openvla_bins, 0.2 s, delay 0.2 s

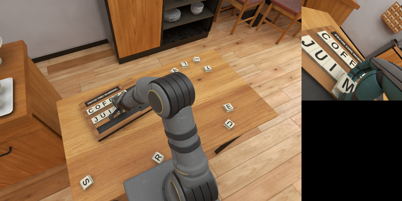R -166 40 853, 0 55 84, -55 -70 46, 31, tips 13 17 104, 20 60 105, 6 60 105. Base. Camera 794, 0 -55 -84

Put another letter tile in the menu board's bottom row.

156 121 133 129 127 126 51 128 128 128 128 128 128 128 128 128 128 128 128
